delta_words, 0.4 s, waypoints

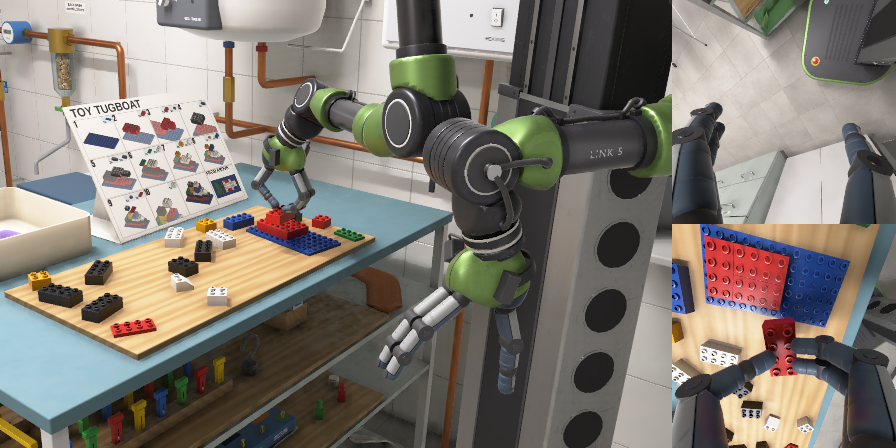R -88 435 1337, -1 100 -1, 91 0 -42, 14, tips 0 -16 129, 12 15 131, -12 15 131. L 143 389 663, -27 96 -8, 92 28 27, 126, tips 0 75 145, 12 -74 147, -12 -74 147. Base. Camera 529, 2 32 95, 100 -5 0

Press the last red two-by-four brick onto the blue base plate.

R right 47 down 23 away 41 cw 17 close 14t500510494i500492496m500492496 L right 0 B500500500
